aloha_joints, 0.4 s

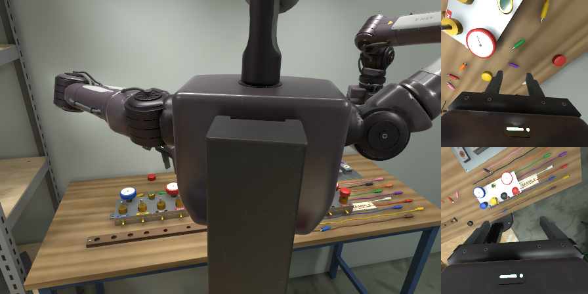R joints -12 133 25 117 -74 40 137, 405 -313 344, 0 0 -100, 0 -100 0, 110. L joints 96 65 -111 101 -66 -1 90, 483 320 103, 11 -8 -99, 59 81 0, 50. Torso joints 775. Base. Camera -507 -3 673, 90 12 -42, 14 -99 1
[1.674, 1.131, -1.936, 1.771, -1.156, -0.015, 1.573, 0.46, -0.213, 2.315, 0.437, 2.047, -1.300, 0.695, 2.396, 1.00, 0.775, 0.000, 0.000, 0.000]

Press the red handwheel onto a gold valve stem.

[1.588, 1.185, -1.851, 1.780, -1.158, -0.170, 2.245, 0.46, -0.216, 2.315, 0.436, 2.048, -1.297, 0.692, 2.398, 1.00, 0.777, 0.000, 0.000, 0.000]
